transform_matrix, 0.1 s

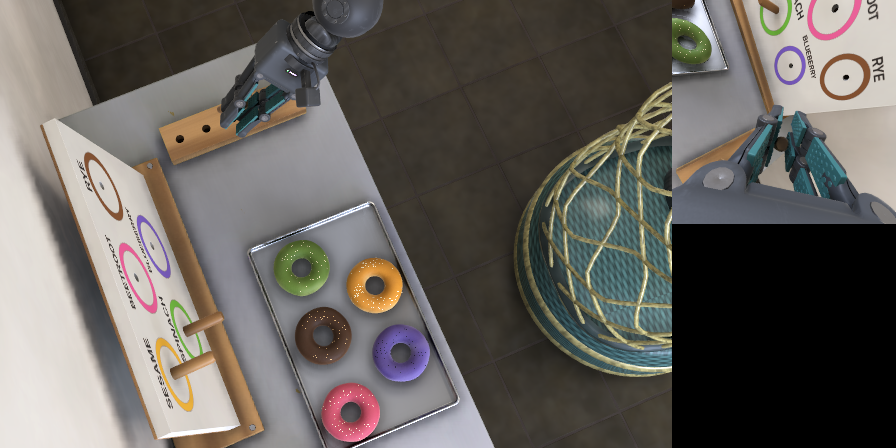R 819 -251 227, 72 15 -68, 65 -49 58, 14. Camera 843 234 1428, -8 -24 -97, -95 32 0
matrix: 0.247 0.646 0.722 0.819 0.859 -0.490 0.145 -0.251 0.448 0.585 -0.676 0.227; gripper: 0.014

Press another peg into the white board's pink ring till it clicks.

matrix: 0.111 0.655 0.747 0.817 0.924 -0.345 0.165 -0.228 0.366 0.672 -0.644 0.240; gripper: 0.001
